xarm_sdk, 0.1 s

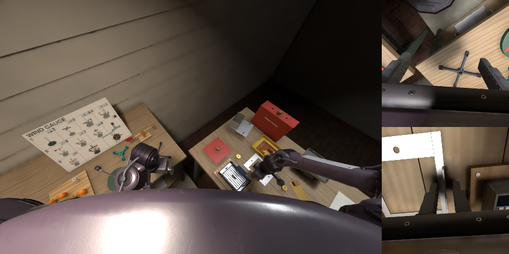R 315 -382 18, -1 0 -100, -63 78 1, 23. L 269 148 234, 0 0 -100, 0 100 0, 110. Base. Camera 123 -1 843, 54 1 -84, 1 -100 0
right.set_servo_cartesian([314.7, -382.5, 17.9, 179.6, -0.2, -140.8])
right.set_gripper_position(178)
left.set_servo_cartesian([269.3, 147.7, 233.8, 179.9, -0.1, 180.0])
left.set_gripper_position(850)
base.move(0.0, 0.0, 0.0)

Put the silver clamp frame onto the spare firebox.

right.set_servo_cartesian([314.7, -382.5, 17.9, 179.7, -0.2, -140.8])
right.set_gripper_position(26)
left.set_servo_cartesian([269.4, 147.6, 233.8, 180.0, -0.1, 180.0])
base.move(0.1, 0.0, 0.0)
